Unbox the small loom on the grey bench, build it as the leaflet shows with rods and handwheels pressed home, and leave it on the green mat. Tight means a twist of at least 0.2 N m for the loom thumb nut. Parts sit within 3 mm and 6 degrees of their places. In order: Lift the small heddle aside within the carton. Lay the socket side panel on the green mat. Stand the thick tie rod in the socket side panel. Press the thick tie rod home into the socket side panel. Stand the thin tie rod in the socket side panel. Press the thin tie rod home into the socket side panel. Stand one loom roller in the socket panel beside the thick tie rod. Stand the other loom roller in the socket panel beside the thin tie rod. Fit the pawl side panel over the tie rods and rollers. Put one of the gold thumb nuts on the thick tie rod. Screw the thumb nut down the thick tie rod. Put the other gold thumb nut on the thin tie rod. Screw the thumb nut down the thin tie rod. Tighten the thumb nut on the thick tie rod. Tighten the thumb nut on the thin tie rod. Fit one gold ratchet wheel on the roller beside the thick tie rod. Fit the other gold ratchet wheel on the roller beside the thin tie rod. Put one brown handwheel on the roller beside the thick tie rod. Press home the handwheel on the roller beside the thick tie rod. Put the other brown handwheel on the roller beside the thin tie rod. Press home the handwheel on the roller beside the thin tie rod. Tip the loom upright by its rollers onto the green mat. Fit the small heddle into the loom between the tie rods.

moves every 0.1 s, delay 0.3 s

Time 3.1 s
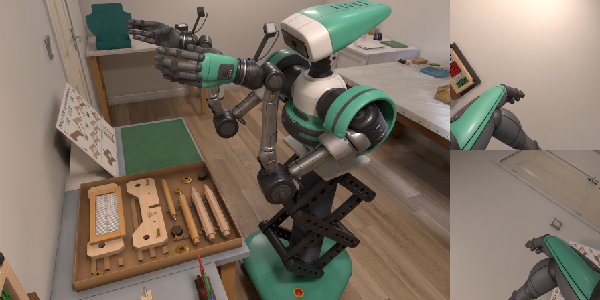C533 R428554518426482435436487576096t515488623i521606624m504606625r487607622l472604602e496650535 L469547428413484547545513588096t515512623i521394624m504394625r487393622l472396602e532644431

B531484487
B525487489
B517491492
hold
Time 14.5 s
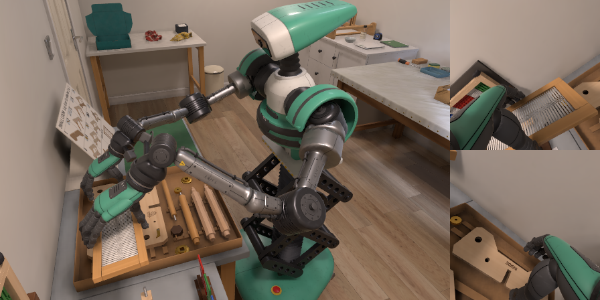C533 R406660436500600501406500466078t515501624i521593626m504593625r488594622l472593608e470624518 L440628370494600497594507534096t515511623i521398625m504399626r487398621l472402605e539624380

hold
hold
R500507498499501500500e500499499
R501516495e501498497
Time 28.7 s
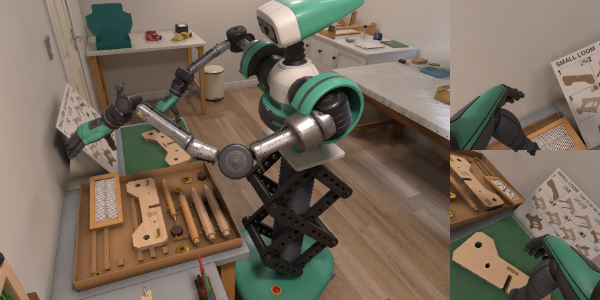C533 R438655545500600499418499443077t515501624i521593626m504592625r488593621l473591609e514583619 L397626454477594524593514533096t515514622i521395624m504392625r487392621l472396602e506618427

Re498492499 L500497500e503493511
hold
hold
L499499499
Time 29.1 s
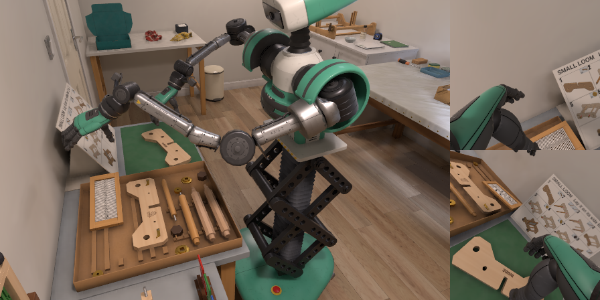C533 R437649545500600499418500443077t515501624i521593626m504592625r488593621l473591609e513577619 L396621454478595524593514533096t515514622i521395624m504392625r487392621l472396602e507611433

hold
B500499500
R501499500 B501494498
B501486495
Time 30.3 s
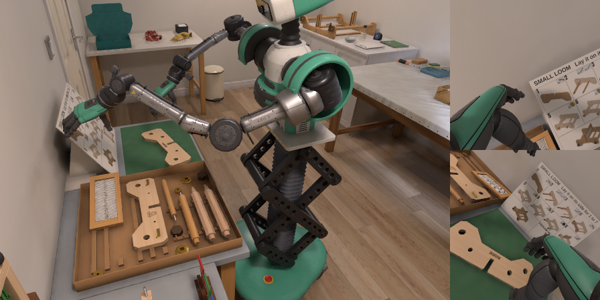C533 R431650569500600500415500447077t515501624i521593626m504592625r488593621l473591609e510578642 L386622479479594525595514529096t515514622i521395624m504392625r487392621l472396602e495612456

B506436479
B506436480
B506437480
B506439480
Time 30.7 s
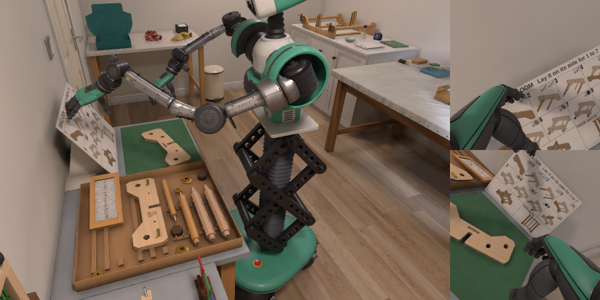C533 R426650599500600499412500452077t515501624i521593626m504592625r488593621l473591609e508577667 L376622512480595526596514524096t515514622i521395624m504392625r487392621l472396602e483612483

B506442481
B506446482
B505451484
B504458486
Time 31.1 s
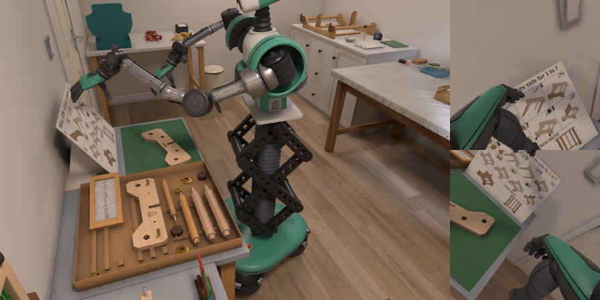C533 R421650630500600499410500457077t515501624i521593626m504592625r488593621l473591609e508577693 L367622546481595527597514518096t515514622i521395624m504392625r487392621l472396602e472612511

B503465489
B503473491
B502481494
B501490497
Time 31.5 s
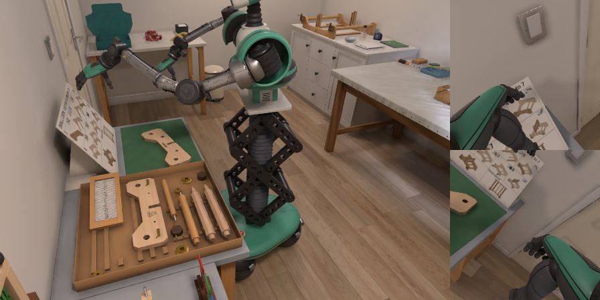C533 R419650654500600499408499461077t515501624i521593626m504592625r488593621l473591609e508577712 L361622573483595527598514514096t515514622i521395624m504392625r487392621l472396602e465612531

hold
hold
hold
hold
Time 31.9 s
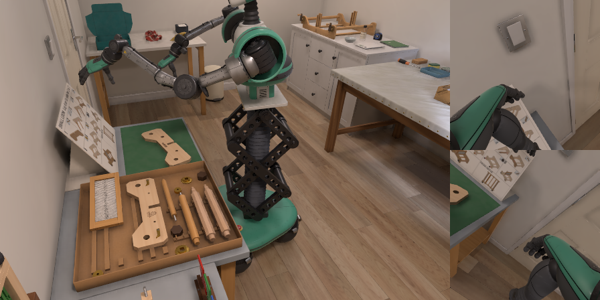C533 R419650663500600499407499462077t515501624i521593626m504592625r488593621l473591609e509577717 L359622582483595528598514512096t515514622i521395624m504392625r487392621l472396602e463612537

hold
hold
hold
hold
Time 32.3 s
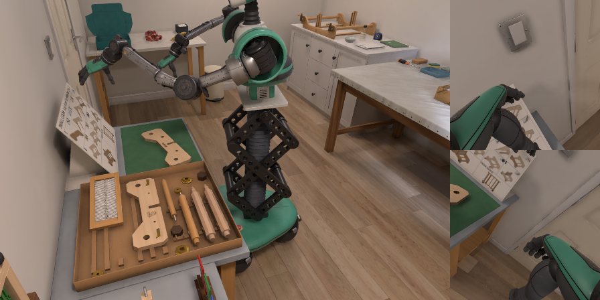C533 R419650662500600500407500462077t515501624i521593626m504592625r488593621l473591609e509577717 L359622581483594528598514513096t515514622i521395624m504392625r487392621l472396602e464612537

hold
hold
Lt500499500m500501500
Li501499500r500501500l500499499
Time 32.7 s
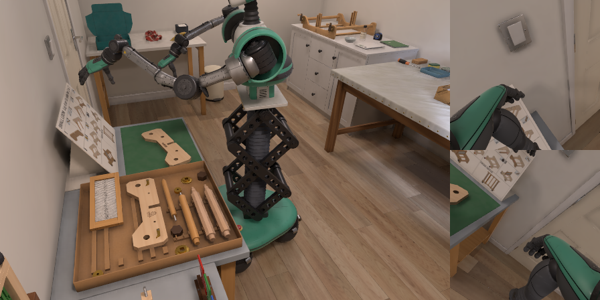C533 R419650662500600499407500462077t515501624i521593626m504592625r488593621l473591609e509577717 L359622581483595528598514512096t515514622i521395624m504392625r487392621l472396602e464612537

Lm500501501r500501501l500499500
hold
hold
hold
hold
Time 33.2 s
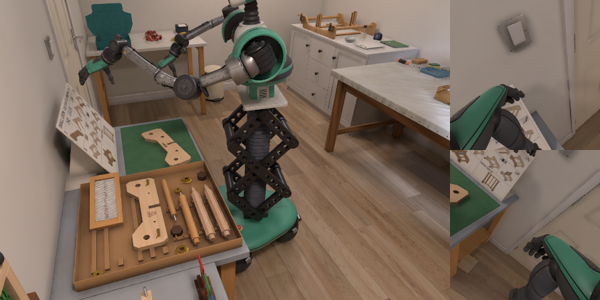C533 R419650662500600499407500462077t515501624i521593626m504592625r488593621l473591609e509577717 L359622581483595528598514512096t515513622i521394624m504393625r487392621l472396602e464612537

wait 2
L507497490500499501500t500497501i500503501m500504500r500504500l500503502e503507487
L516495480499499503500t500494502i499506501r500503500l500502501e507513471
L525493468499499505500m500505500r500504500l500503502e512516453
L531491461499498506500t500494501i500505500m500505500r500504500l500504502e517513442
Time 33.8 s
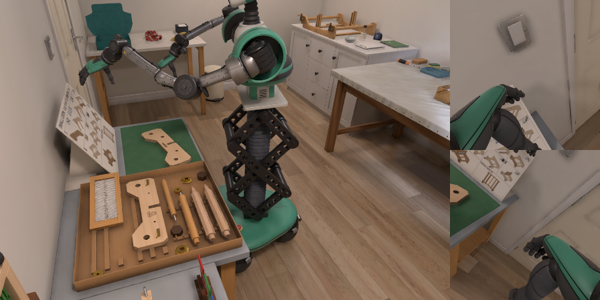C533 R419650662500600499407500462077t515501624i521593626m504592625r488593621l473591609e509577717 L360621580482594528598515513096t515512623i522395624m504394625r487394622l472396602e464613535

L535491456499497506500i500503500m500505500r500504500l500503502e522514443
L536490455498497507500t500495500i500505500m500505500r500504500e527516450
L536490455498498508500t500496500m500505500r500504500l500502501
L536490454498497508500m500501500r500507500l500505502
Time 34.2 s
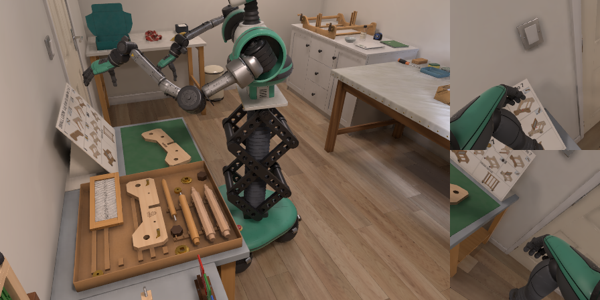C533 R419650662500600499407500462077t515501624i521593626m504592625r488593621l473591609e509577717 L371618565473593525596523516088t515504625i521402625m504401625r487400622l472401605e470619515

L537491454498497507500t500489501i500506501m500503500r500507500
L537492453498497507500t500496500i500505500m500505500r500503500l500503501
L536494453498497507500t500497500i500504500r500504500l500502501
L535496453498497505500t500499500i500503500m500505500r500505500l499503500
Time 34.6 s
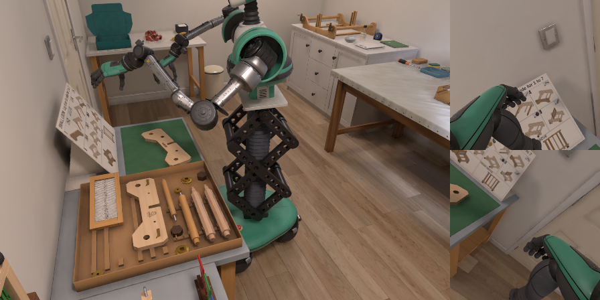C533 R419650662500600499407500462077t515501624i521593626m504592625r488593621l473591609e509577717 L385614547462590522592534520078t515498625i521407626m504405625r487407622l473408608e484626498

L534497454498498499500t500498500i500504500m500505500e542490464
L534497453498498493500t500495500i500504500m500505500r500505500l500504500
L533498452498499491500t500498500i500504500m500505500r500505500l500503500
L533499452498499490500t500496500i500504500m500505500r500505500l500505500
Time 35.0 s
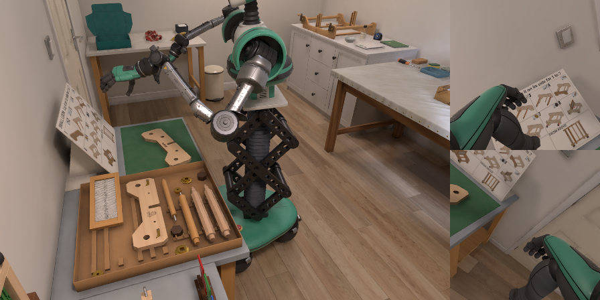C533 R419650662500600499407499462077t515501624i521593626m504592625r488593621l473591609e509577717 L399613528455588518589541522067t515494625i521413626m504412625r487412622l473413609e502626483

L533499452498499490500i500504500m500505500r500505500l500504500
L534499453498498490500t500493500i500505500m500505500r500505500l500505500
L534501453498498491500t500491500i500505500m500505500r500505500l500504500
L533503453498498491500t500490500i500505500m500505500r500505500l500505500e531500497
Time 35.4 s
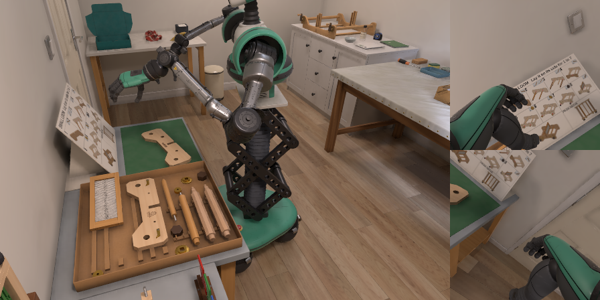C533 R419650662500600499407500462077t515501624i521593626m504592625r488593621l473591609e509577717 L413612508466593515593530523057t515490625i521418626m504418625r487418622l473419609e517618472

L532508453499498490500t500496500i500506500m500505500r500505500l500504500
L531513454499498490500t499496500i500505500m500505500r500505500l500505500
L531518454498498490500t499495500i500506500m500505500r500505500l500504500
L530524456498499490500t500497499i500502500m500501500
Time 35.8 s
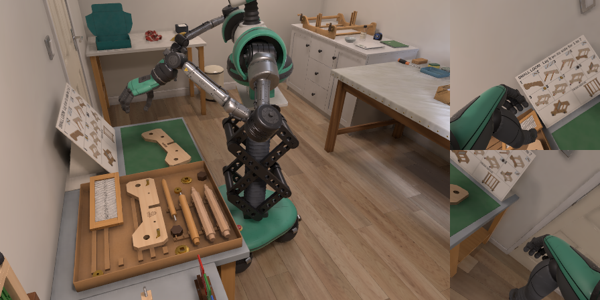C533 R419650662500600499407500462077t515501624i521593626m504592625r488593621l473591609e509578717 L427614490477597512595519525041t516481625i521425626m504424625r488425622l473424609e530617470

L529529458498499490500t501489497i500506499m500503499r500502500
L527533460498498491500t500499500i500501500m500502500
L526535462498498491500
L525536462498498490500
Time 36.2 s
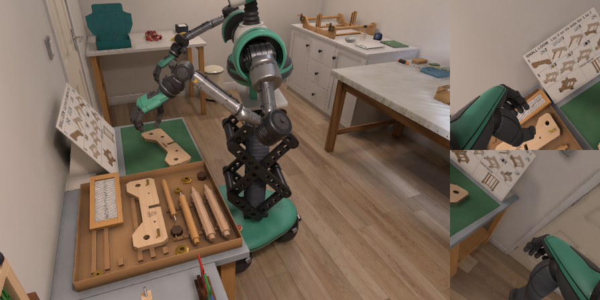C533 R419650662500600499407499462077t515501624i521593626m504592625r488593621l473591609e509578717 L439623472490599510596507526030t515475624i521430625m504428625r488430622l473428609e539623474

L525537463498498490500t500501500
L525537463498498491500
L525536463498498491500
L525536465498498491500
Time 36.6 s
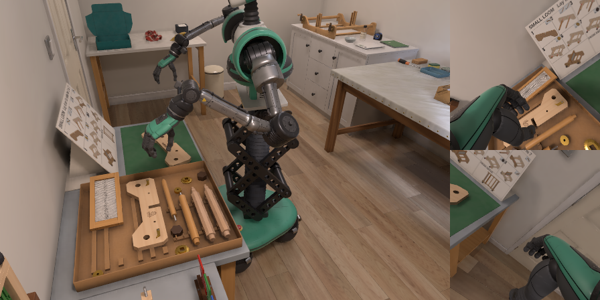C533 R419650662500600499407499462077t515501624i521593626m504592625r488593621l473591609e509578717 L450638457503600508596495529030t515476625i521431626m504430625r488430622l473428609e545626477

L521537471498499493500
L517538479499499495500e510501505
L511532490499500497500
L507524498499500498500
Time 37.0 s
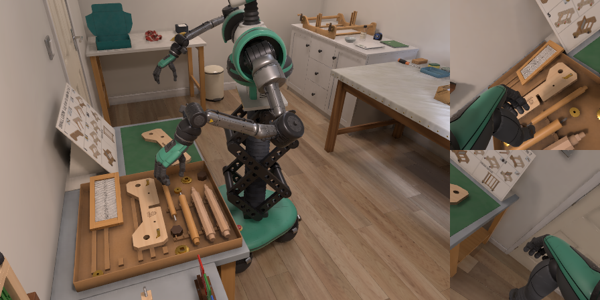C533 R419650662500600499407499462077t515501624i521593626m504592625r488593621l473591609e509578717 L460653443514599506594485531030t515476624i521431626m504430625r488430622l473428609e549627479

L502513501
hold
hold
L500499500
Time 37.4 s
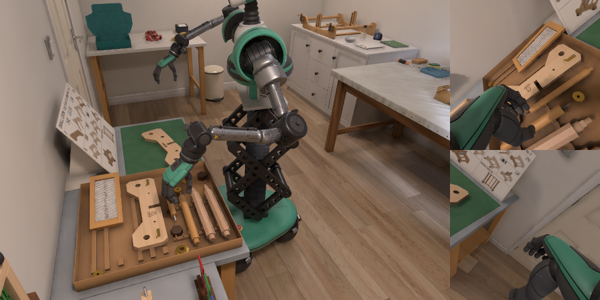C533 R419650662500600499407499462077t515501624i521593626m504592625r488593621l473591609e509577717 L464663440517598505593482531030t515476624i521431626m504430625r488430622l473428609e552628481

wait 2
L501504503499500504500
L503509506498499507500
L504513509498499510500
L504515509497500511500
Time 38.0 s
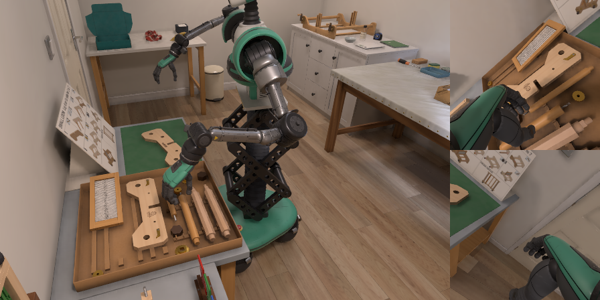C533 R419650662500600499407500462077t515501624i521593626m504592625r488593621l473591609e509577717 L464663440517598505593482531030t515476624i521431626m504430625r488430622l473428609e552629482

L503519506497500509500
L502523504498500506500
L500522502
L500519500
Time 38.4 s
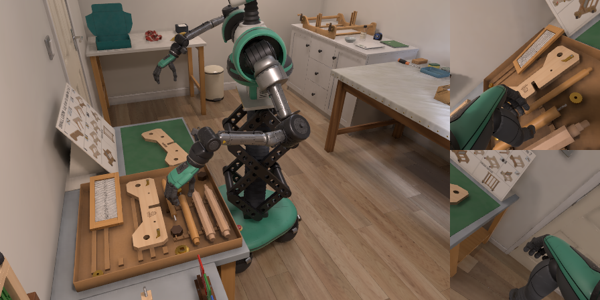C533 R419650662500600499407500462077t515501624i521593626m504592625r488593621l473591609e509577717 L465669444503600501595497532030t515476624i521431626m504430625r488430622l473428609e559635491

L500513499
L500509500
L500504500
hold
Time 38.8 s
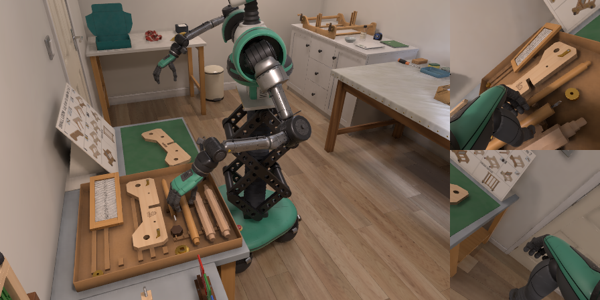C533 R419650662500600499407500462077t515501624i521593626m504592625r488593621l473591609e509577717 L465678444500600500595500532030t515476624i521431626m504430625r488430622l473428609e559637494

hold
Lt500497500i500504500m500503500r500503500l500503500
Lt500495500i500506500m500505500r500505500l500505500
Lt500495500i500506500m500505500r500506500l500505500
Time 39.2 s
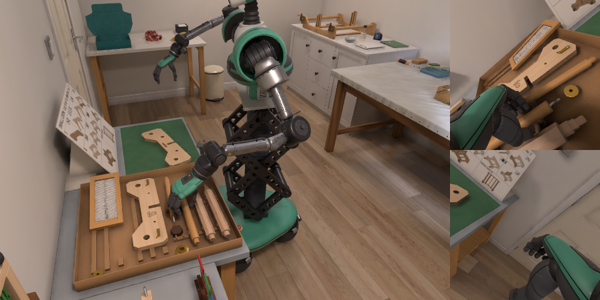C533 R419650662500600499407499462077t515501624i521593626m504592625r488593621l473591609e509577717 L465679444500600500595500532030t515476624i521431626m504430625r488430622l473428609e559637495

Lt500498500i500506500m500505500r500506500l500505500
Lt500501500m500505500r500506500l500505500
Lt500499500i500502500m500501500r500506500l500505500
Lt501488497i500505498m500501499l500505500
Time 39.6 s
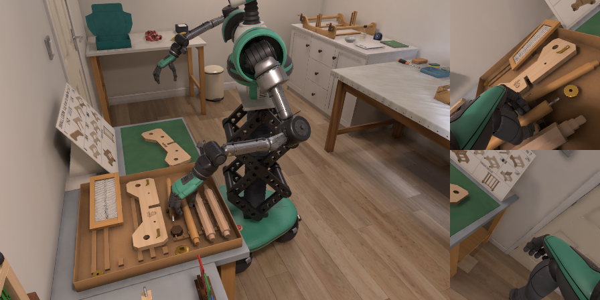C533 R419650662500600499407499462077t515501624i521593626m504592625r488593621l473591609e509577717 L465679444500600500595500532022t515472625i521436626m504435625r488436622l473433609e559637495

Lt502477493i500509496m500503498r500503499
Lt503471490i500513495m500506497r500505498
Lt503474490
Lt503474491i499514496m501506498r501505498l500501500
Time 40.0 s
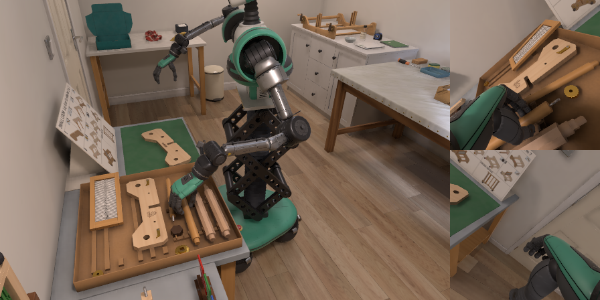C533 R419650662500600499407500462077t515501624i521593626m504592625r488593621l473591609e509577717 L465679444500600500595500532020t515473625i521438626m504437625r487440623l472440609e559637495

hold
Li499514495
Lt502480494i500511496m500505498r500504499
Lt500493498i500504499m500502499r500501500
Lt500501500i500499500m500499500r500499500l500499500
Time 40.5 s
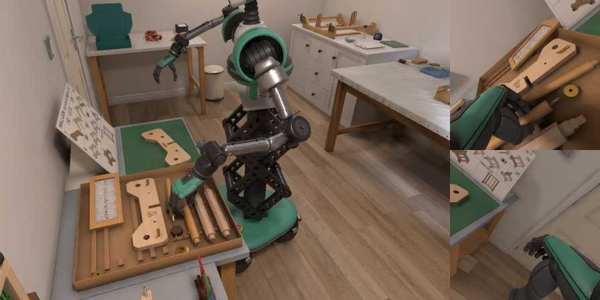C533 R419650662500600499407499462077t515501624i521593626m504592625r488593621l473591609e509577717 L465679444500600500595500532018t515471624i521438626m504438625r487439622l472441609e559637494

Lt500501500i500498500m500498500r500499500l500498500
Lt500501500i500498500m500498500r500498500l500497500
Lt500502500i500498500m500497500r500497500l500497500
Lt500505500i500494500m500495500r500493499l500493500
L500500500t500504500r500493499l500491500
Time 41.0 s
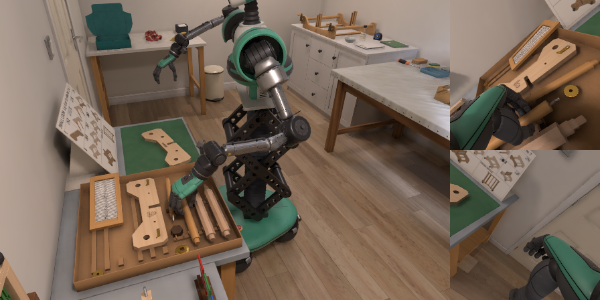C533 R419650662500600499407500462077t515501624i521593626m504592625r488593621l473591609e509577717 L465679444500600500595500532023t515473625i521436626m504436625r487438622l472440609e559637495

Lt500501500m500496500l500492500
Li500499500l500495500
Lt500499500m500496501
L500502500
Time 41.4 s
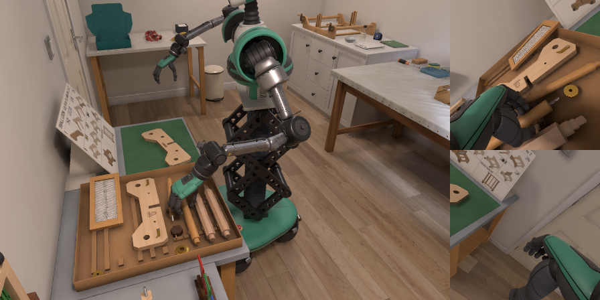C533 R419650662500600499407499462077t515501624i521593626m504592625r488593621l473591609e509577717 L465679444500600500595500532030t515476624i521430626m504433625r487430621l472430609e559637495

L500504500t500496500i500505500m500501501r500503500l500503500
Lt500495500i500507499m500504500r500505500l500505500
Lt500495500i500507500m500505500r500505500l500505500
Lt500495500i500506500m500505500r500505500l500505500
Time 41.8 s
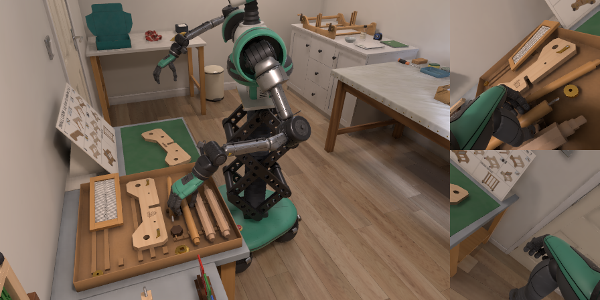C533 R419650662500600499407499462077t515501624i521593626m504592625r488593621l473591609e509577717 L465680444500600500595500532029t515475624i521431626m504431625r487430621l472429609e559637495

Lt500501500i500500499m500505500r500505500l500505500
Lt500498499i500503499m500501500r500506500l500507500
Lt501488497i500507498m500501499r500501500
Lt502477493i499512497m500503498r501502499
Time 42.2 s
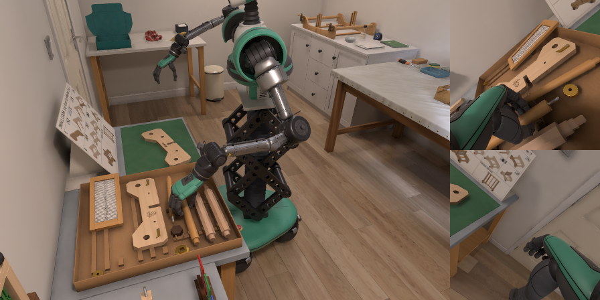C533 R419650662500600499407500462077t515501624i521593626m504592625r488593621l473591609e509577717 L465680444500600500595500532021t515473625i521437626m504437626r487437622l472436609e559637495

Lt503472490i499514495m500505497r501504499
Li499515495
Lm500506498
Lr500505498
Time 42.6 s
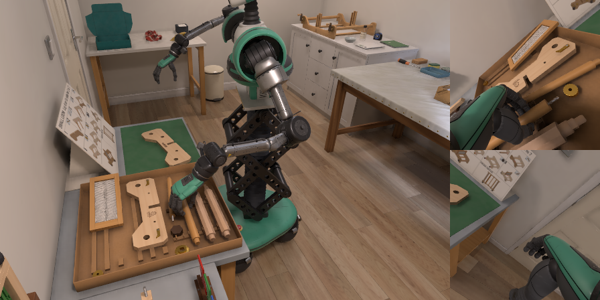C533 R419650662500600499407499462077t515501624i521593626m504592625r488593621l473591609e509577717 L465680444500600500595500532018t515471624i521437626m504437625r488437622l472441609e559637495

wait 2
Rt516510502i501509498m500504501r500501500
Rt543532496i502524492m500517500r499509499l499504498
Rt555557479i504534485m500539493r498523496l495513494
Rt537574460i505537477m500546484r496540485l491524486
Rt497573455i503523483m501538479r496534483l489529479
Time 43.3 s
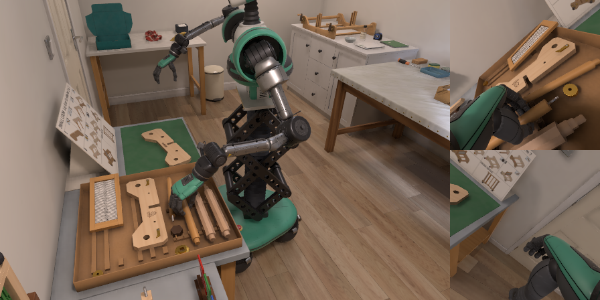C533 R419650662500600499407499462076t526506626i521598624m504595626r487594621l473591609e509577717 L465680444500600500595500532018t515470624i521438626m504437625r487438622l472441609e559637495

Rt485545470i501511490r497524483l491522480
Rt483519489i501506494m500509491r499512490l496510489
Rt491506498m500504496r500506494
R499498499t494503499r500502497l499502497 L500498500
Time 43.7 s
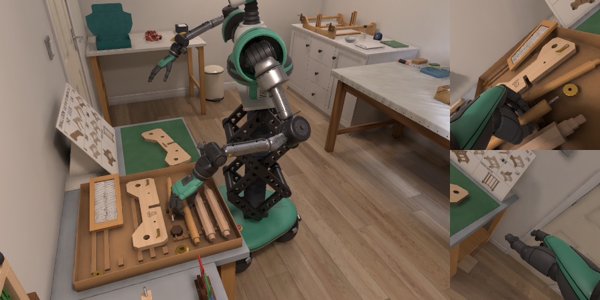C533 R419650662500600499407499462035t570593580i526638602m504648608r483636606l463617593e509577717 L465680444500600500595500532018t515470624i521438626m504437625r487438622l472441609e559637495

R495491495499500502500r500502497 L500488500
R490482489498500504500r500503497 L499475500502500500500t502475491
R485471484497500506500t500500499 L499460501504501499500
R482464479496499508500t501500500 L499450503507504498500
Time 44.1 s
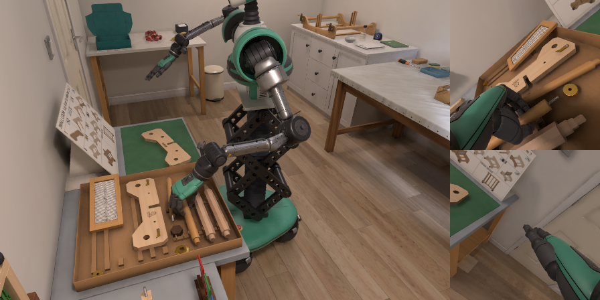C533 R419649661500600499407499462030t557603575i527643597m504654602r483642601l461620588e508578717 L465680444500600500595500532018t515470624i521437626m504437625r487437622l472441609e559637495

R479459476495499510500r499501498 L496446508511506497500
R478458474494499511500 L494446514516508497500
R478459471494499511500t499500500r500499500 L492447519518509496500
R480462467494499511500r500499501 L491448521518510496500
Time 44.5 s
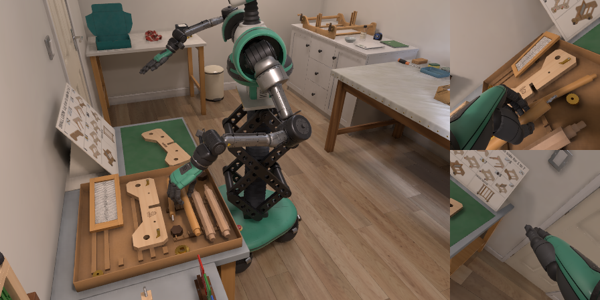C533 R412637654490599495408489462030t556604574i527643597m504654602r483645597l460621588e506581717 L465663445501600507596497529018t516470624i521437626m504437625r487438622l472441609e557632487

R483467461495500511500 L490451525518510496500
R487472455495500511500 L488455530519509497500
R492480450494499512500 L486462536519509496500
R496486447494499512500 L484470542518509496500t500475491
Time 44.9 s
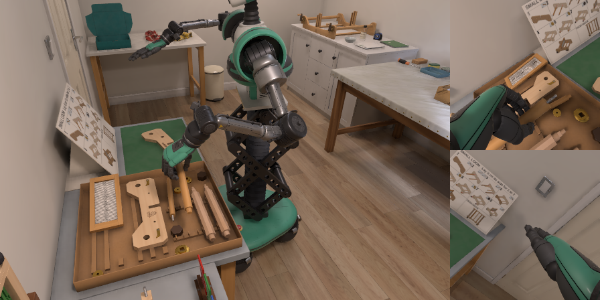C533 R403621642475596487412472462030t555604574i527643597m504654602r482645597l460621588e497590714 L461642454508595530598487515018t516470624i521437626m504437625r487438622l472441609e548625477

R500494446494499511500 L483480547518509496500
R503498445494499511500e473533473 L482489550519509497500e484495495
R504501445494499511500e475534469 L481496552519509497500
R505500444495499512500e477535464 L481499553519509497500
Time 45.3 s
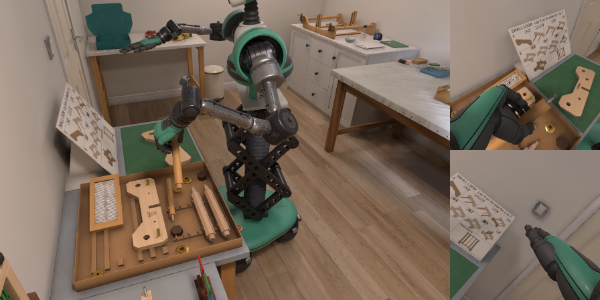C533 R399613621461590479418456464030t555604574i527643597m504654602r482645598l460621588e485604706 L456627470518584551598481498018t515470624i521437626m504437625r487438622l472441609e539620472

R504501444495500512500e479536459 L480501554519509497500
R504500444495499510500 L480502554519509497500
R505501444498499504500 L480503554519509497500
R509499446502498498500 L479502554519508497500
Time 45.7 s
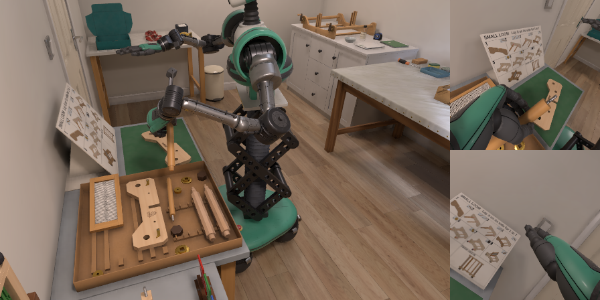C533 R400613598448581472426441467030t555604574i527643597m504654602r482645598l460621588e475618692 L449625492530567568595479479018t515470624i521437626m504437625r487438622l472441609e532619471

R520498451505498494500 L479503554519508497500
R531498459507498492500e478497459 L479503555518509497500
R539498470507498491500 L480502556518509497500
R541498480506498492500 L480502556518508497500
